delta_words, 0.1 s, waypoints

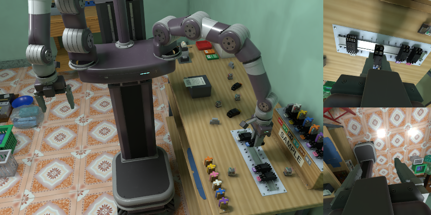R -417 661 797, 0 100 0, -99 0 -15, 94. L 382 901 812, 0 100 0, 16 0 -99, 22. Base. Camera 985, -2 65 76, 100 3 0

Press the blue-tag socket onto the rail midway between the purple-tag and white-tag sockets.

R near 1 tipaway 0 L near 1 tipaway 0 close 22 B500500500
